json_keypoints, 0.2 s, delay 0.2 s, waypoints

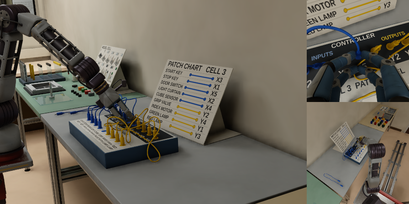R 759 -407 81, 54 -15 -83, -26 -97 1, 8, tips 19 -10 147, 18 14 147, -18 6 146, -18 -6 145. Base. Camera 219 -1825 510, 41 88 -23, 90 -43 -6
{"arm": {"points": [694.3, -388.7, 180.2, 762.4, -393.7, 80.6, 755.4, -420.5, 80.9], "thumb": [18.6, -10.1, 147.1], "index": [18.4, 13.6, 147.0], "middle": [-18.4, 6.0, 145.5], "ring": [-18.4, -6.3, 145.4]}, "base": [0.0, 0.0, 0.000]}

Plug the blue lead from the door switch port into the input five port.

{"arm": {"points": [699.0, -389.7, 183.2, 762.5, -397.3, 81.2, 757.3, -416.6, 81.4], "thumb": [18.7, -9.8, 145.9], "index": [18.4, 9.7, 145.0], "middle": [-18.4, 8.6, 145.1], "ring": [-18.4, -9.1, 145.1]}, "base": [0.0, 0.6, 0.000]}
